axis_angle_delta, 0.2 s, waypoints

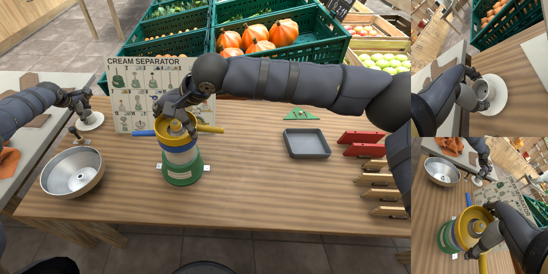R 477 151 1009, 0 0 -100, 44 90 0, 96, tips 16 -19 120, 21 111 120, 5 110 124, -12 105 122, -28 104 102. L 646 612 825, 0 0 -100, -91 -41 0, 55, tips 15 -9 125, 24 -80 125, 6 -80 125, -10 -40 66, -21 -40 59. Base. Head 9 50. Camera 126 12 1405, 63 10 -77, 15 -99 0

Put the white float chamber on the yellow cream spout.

right position: 0.0 0.0 -0.2; gripper: 9.6; thumb: -0.3 1.2 0.3; index: -0.1 -1.3 0.5; middle: 0.0 -1.1 0.1; ring: 0.1 -0.7 0.1; little: 0.0 0.0 0.0
left position: 0.0 0.0 0.0; gripper: 3.9; thumb: 0.1 -0.8 0.0; index: 0.0 0.3 0.0; middle: 0.0 0.3 0.0; ring: 0.0 0.0 -0.1; little: 0.0 0.0 -0.1
base: 0.0 0.0 0.0
head: 0.1 0.0
